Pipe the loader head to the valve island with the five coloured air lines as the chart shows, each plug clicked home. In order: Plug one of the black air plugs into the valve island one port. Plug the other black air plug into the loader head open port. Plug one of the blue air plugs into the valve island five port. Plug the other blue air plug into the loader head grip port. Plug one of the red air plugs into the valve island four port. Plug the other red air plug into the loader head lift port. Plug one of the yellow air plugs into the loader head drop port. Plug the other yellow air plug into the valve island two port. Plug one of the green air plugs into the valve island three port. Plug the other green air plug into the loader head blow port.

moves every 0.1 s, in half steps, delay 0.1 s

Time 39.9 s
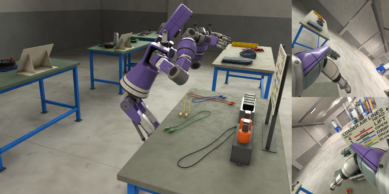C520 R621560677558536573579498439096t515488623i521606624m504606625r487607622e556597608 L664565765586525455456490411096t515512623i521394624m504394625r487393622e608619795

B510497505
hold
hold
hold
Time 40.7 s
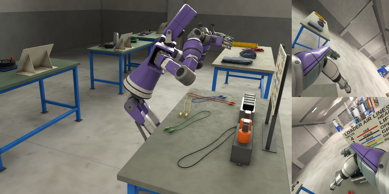C520 R625560677557536574580498440096t515488623i521606624m504606625r487607622e559597607 L667565766587524456458490410096t515512623i521394624m504394625r487393622e610619795

hold
Ri499500500m500491500r500498500
Ri497500500m500470494r500475500
Ri495500500m501448474r501445484
Ri495500500m502451454r502442458
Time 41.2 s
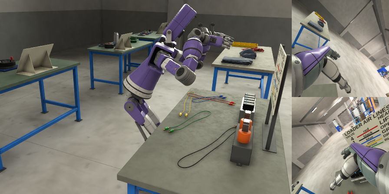C520 R625560677557536574580498440085t515488623i518605624m504571616r488575620e560597607 L667565766587524456458490410096t515512623i521394624m504394625r487393622e610619795

Rm502473459r502465447
Rm501492477r501491466
Rr501499486
Rr501500496
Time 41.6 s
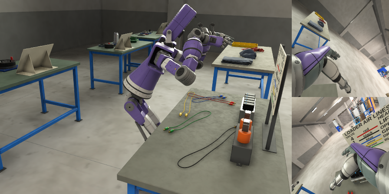C520 R625560677557536574580498440072t515488623i515605624m506544575r490541568e560597607 L667565766587524456458490410096t515512623i521394624m504394625r487393622e610619795

hold
Rr500500499
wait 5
R503528485497500503500t500502501i500494502 L494524518504504505500
R507556468494502505500t500507502i500487502 L490548537507510512500
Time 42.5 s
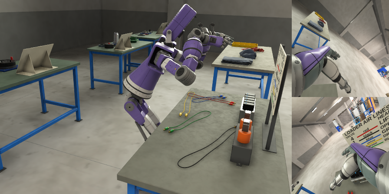C520 R625560677557536574580498440071t515488623i515605624m506544575r490540566e557598606 L667565766586525456457490410096t515512623i521394624m504394625r487393622e609620796

R511574457492502506500t500512501i500484498 L488564551511514517500
R511580451491502508500t500513500i500489495 L491570557514514517500
R510572455491504508500t500509500i500491488 L494566552513512515500e452536555
R507556465492504506500i501489485e426464489 L496550539512510514500
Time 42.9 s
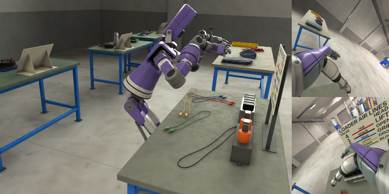C520 R628577667556543571579498439048t515502626i515587621m506544575r490540566e538599601 L664580777578538451450492414096t515512623i521394624m504394625r487393622e599629807

R508550470494502505500t500502497i501489489e444472495 L498544535510510512500
R509552467494500505500t500506492i501490495e477526504 L495548538512512514500
R510572455492502509500t501512483i501491499 L491564549515514518500
R511588444489504512500i501494499 L485576560521518522500
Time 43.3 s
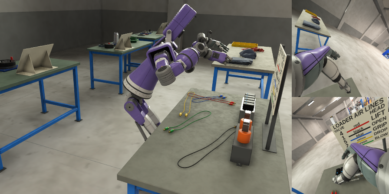C520 R630588660555549568578498438034t516509620i517572608m506544575r490540566e531603602 L663591785569550448443494418096t515512623i521394624m504394625r487393622e590634815

R512592440489504512500t501509490i501496499 L477580563522520520500
R511594441488504510500t501509497i500498500 L469582563522518520500
R512592443486504512500t501511499 L462578558522516520500
R514592442487504513500t499501499i500497499m500500499 L457578554524516519500
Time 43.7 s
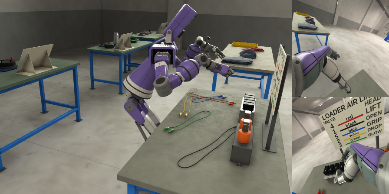C520 R632608647552559562577498436018t517522607i517567608m506543575r490540566e526617605 L656609798553568449433496426096t515512623i521394624m504394625r487393622e575639825

R512592440487504513500t500497500i500499500 L451576554523516518500
R512590443486504512500t500501500 L453570550520514515500
R512594443486504512500m500500501 L456566547517512511500
R513592444487506513500t501505500 L464560541513510510500
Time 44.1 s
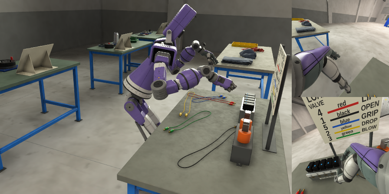C520 R635629634548569554576499435015t517524607i517566608m506543574r490540566e523620607 L645625810538581456425499434096t515512623i521394624m504394625r487393622e558643828

R515590446487506513500t501500500i500501500 L471550534511506507500
R515590449487504513500t500501500 L478540529508504506500
R515594449487504513500e516518507 L484532524507504505500
R514590454486504512500i500499500e520528512 L490524516
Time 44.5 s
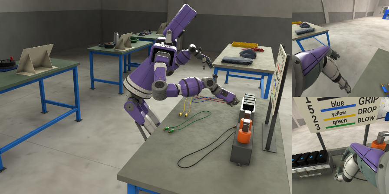C520 R638649622542578546574500432013t517527607i517567608m506543575r490540566e525622608 L639636817532586460422500438096t515512623i521394624m504394625r487393622e548646828

R515586462488504510500e524530514 L496514508
R515576472491504511500e524530514
R513566481492502509500e523530515
R511554488492502506500
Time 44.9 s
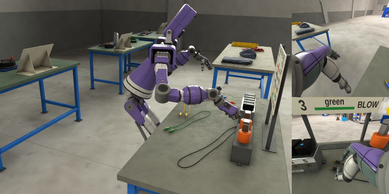C520 R641667614537585539572500431013t517527607i517566608m506543575r490540566e531628611 L638638819531586461422500438096t515512623i521394624m504394625r487393622e547647827

R509540492495502504500
R506530498497502503500
R503516500
hold
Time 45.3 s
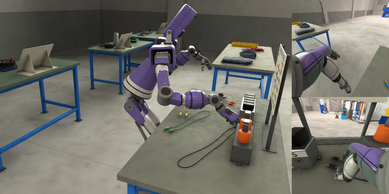C520 R643676613535587536572500430013t517527607i517566608m506543575r490540566e533632613 L638638819531586461422500438096t515512623i521394624m504394625r487393622e547647827

hold
hold
hold
R508510504498498501500
R514520507
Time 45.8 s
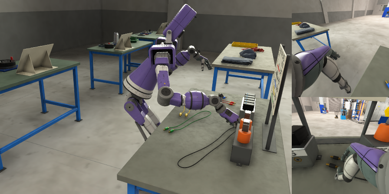C520 R643677613534587535572500430013t517527607i517566608m506543575r490540566e534632613 L638638818531586461422500438096t515512623i521394624m504394625r487393622e547647827

R516522510 L500500500
R512522511
R508520509
R504520505
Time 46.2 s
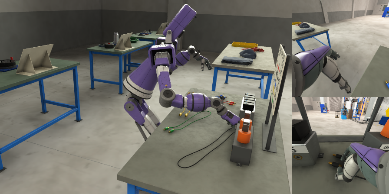C520 R646681615534587535572500431013t517527607i517566608m506543575r490540566e536636616 L638638819531586461422500438096t515512623i521394624m504394625r487393622e547647827

R503516503
R501512502
hold
hold
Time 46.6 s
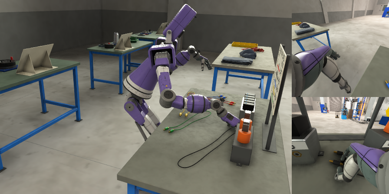C520 R646684616534587535572500431012t517527606i517566608m506543575r490540566e537637617 L638638819531586461422500438096t515512623i521394624m504394625r487393622e547647827

hold
hold
Rt500501500
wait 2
R505502503
R509500508
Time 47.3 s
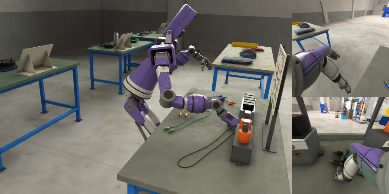C520 R647684616534587535572500431011t517528606i517566608m506543575r490540566e537637617 L638638819531586461422500438096t515512623i521394624m504394625r487393622e547647827

R511502509
R508502509t500499500
hold
R503502503i500501500
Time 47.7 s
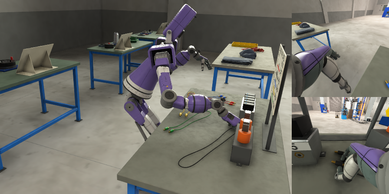C520 R648684618534587535572500431012t517528606i517566608m506543575r490540566e538638618 L638638819531586461422500438096t515512623i521394624m504394625r487393622e547647827

R501502502
hold
hold
Rt500502501i500497500
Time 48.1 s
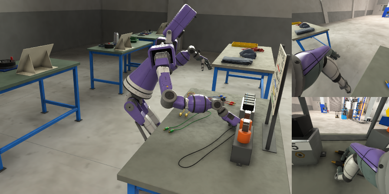C520 R648684618534587535572500431012t517528606i518567608m506543575r490540566e539638618 L638638819531586461422500438096t515512623i521394624m504394625r487393622e547647827

Rt500504500i500495500
Rt500504500
Rt500503500i501495500
Rt500502500i501495500
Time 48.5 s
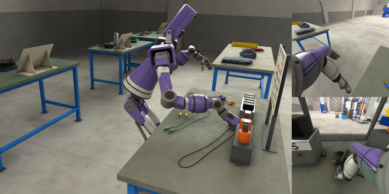C520 R648684618534587535572500431006t518531606i518562608m506543574r490540566e539638618 L638638819531586461422500438096t515512623i521394624m504394625r487393622e547647827

Rt500497500i501495500
Rt500501499i500498499m500500499
Rt500509496i501492495m500500497r500500497
Rt501516493i502488492
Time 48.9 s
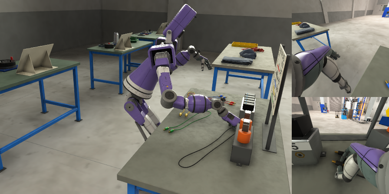C520 R648684618534587535572500431004t518532606i518558607m506543573r490540565e539638618 L638638819531586461422500438096t515512623i521394624m504394625r487393622e547647827

Rt502516492i503486491m500500497r500500497
R500498500t501513494i502488494m500500497r500500497
R500492500t501509497i502491496m500500497r500500497
R502482499t500506498i501493497m500500497r500500497
